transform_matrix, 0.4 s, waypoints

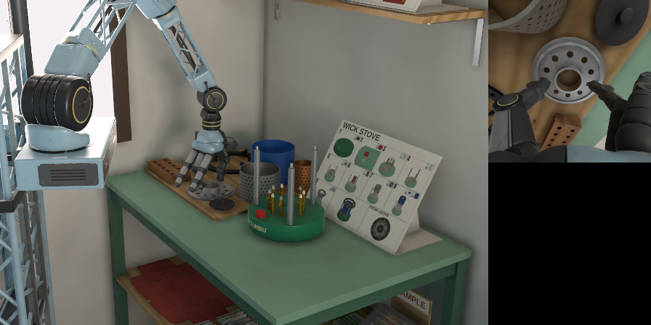R 447 465 857, -2 -2 -100, -68 -73 3, 74, tips 0 -50 176, 30 122 159, 0 47 178, -30 125 157. Base. Camera 386 -1726 1717, 7 94 -34, 100 -8 1
matrix: 0.735 -0.678 -0.022 0.447 -0.678 -0.735 -0.015 0.465 -0.006 0.026 -1.000 0.857; gripper: 0.074; thumb: 0.000 -0.050 0.176; index: 0.030 0.122 0.159; middle: 0.000 0.047 0.178; ring: -0.030 0.125 0.157
base: 0.000 0.000 0.000

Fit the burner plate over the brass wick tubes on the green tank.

matrix: 0.735 -0.678 -0.021 0.447 -0.678 -0.735 -0.014 0.465 -0.006 0.024 -1.000 0.841; gripper: 0.057; thumb: 0.000 -0.041 0.175; index: 0.030 0.123 0.158; middle: 0.000 0.035 0.176; ring: -0.030 0.124 0.158
